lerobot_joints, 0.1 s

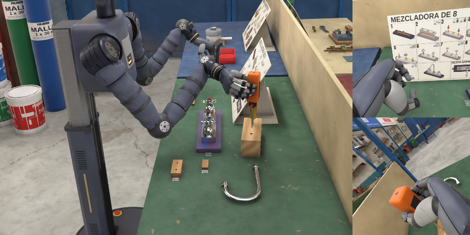R joints 32 -1 -40 102 -63 -104 138, 599 -148 267, 96 -19 -23, -19 -98 0, 36, tips 16 22 124, 21 73 125, 4 73 125, -13 74 121, -28 73 109. L joints 2 25 39 124 54 -98 20, 428 390 173, 15 -48 -86, -95 -31 0, 11, tips 18 -29 106, 17 -66 108, 6 -44 74, -10 -40 66, -21 -39 59. Torso joints 766. Base. Camera 497 -1589 838, -11 89 -43, 99 10 -6
{"right_j1.pos": 31.6, "right_j2.pos": -0.9, "right_j3.pos": -40.4, "right_j4.pos": 102.2, "right_j5.pos": -63.0, "right_j6.pos": -103.6, "right_j7.pos": 138.1, "right_grip.pos": 38, "right_thumb_x.pos": 15.5, "right_thumb_y.pos": 21.7, "right_thumb_z.pos": 124.3, "right_index_x.pos": 21.5, "right_index_y.pos": 72.6, "right_index_z.pos": 125.2, "right_middle_x.pos": 3.7, "right_middle_y.pos": 73.5, "right_middle_z.pos": 125.0, "right_ring_x.pos": -12.6, "right_ring_y.pos": 73.8, "right_ring_z.pos": 121.0, "right_little_x.pos": -27.8, "right_little_y.pos": 72.7, "right_little_z.pos": 109.3, "left_j1.pos": 2.1, "left_j2.pos": 24.8, "left_j3.pos": 39.5, "left_j4.pos": 124.2, "left_j5.pos": 53.6, "left_j6.pos": -98.3, "left_j7.pos": 20.3, "left_grip.pos": 11, "left_thumb_x.pos": 17.6, "left_thumb_y.pos": -28.9, "left_thumb_z.pos": 106.3, "left_index_x.pos": 17.5, "left_index_y.pos": -65.6, "left_index_z.pos": 108.2, "left_middle_x.pos": 6.4, "left_middle_y.pos": -43.5, "left_middle_z.pos": 73.7, "left_ring_x.pos": -9.6, "left_ring_y.pos": -40.0, "left_ring_z.pos": 65.7, "left_little_x.pos": -21.0, "left_little_y.pos": -39.4, "left_little_z.pos": 59.3, "t1.pos": 765.8, "forward.pos": 0.0, "left.pos": 0.0, "turn_left.pos": 0.0}

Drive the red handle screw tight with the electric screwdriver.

{"right_j1.pos": 31.9, "right_j2.pos": -0.5, "right_j3.pos": -40.9, "right_j4.pos": 102.2, "right_j5.pos": -62.6, "right_j6.pos": -104.1, "right_j7.pos": 138.4, "right_grip.pos": 23, "right_thumb_x.pos": 18.5, "right_thumb_y.pos": 52.1, "right_thumb_z.pos": 114.2, "right_index_x.pos": 20.5, "right_index_y.pos": 53.6, "right_index_z.pos": 120.3, "right_middle_x.pos": 4.0, "right_middle_y.pos": 65.4, "right_middle_z.pos": 122.9, "right_ring_x.pos": -11.9, "right_ring_y.pos": 70.9, "right_ring_z.pos": 120.5, "right_little_x.pos": -27.7, "right_little_y.pos": 71.0, "right_little_z.pos": 109.2, "left_j1.pos": 2.0, "left_j2.pos": 24.8, "left_j3.pos": 39.6, "left_j4.pos": 124.2, "left_j5.pos": 53.7, "left_j6.pos": -98.3, "left_j7.pos": 20.3, "left_grip.pos": 11, "left_thumb_x.pos": 17.6, "left_thumb_y.pos": -28.1, "left_thumb_z.pos": 106.3, "left_index_x.pos": 17.5, "left_index_y.pos": -65.5, "left_index_z.pos": 108.1, "left_middle_x.pos": 6.4, "left_middle_y.pos": -43.6, "left_middle_z.pos": 73.9, "left_ring_x.pos": -9.6, "left_ring_y.pos": -39.9, "left_ring_z.pos": 65.7, "left_little_x.pos": -21.7, "left_little_y.pos": -39.2, "left_little_z.pos": 59.3, "t1.pos": 765.6, "forward.pos": 0.0, "left.pos": 0.0, "turn_left.pos": 0.0}
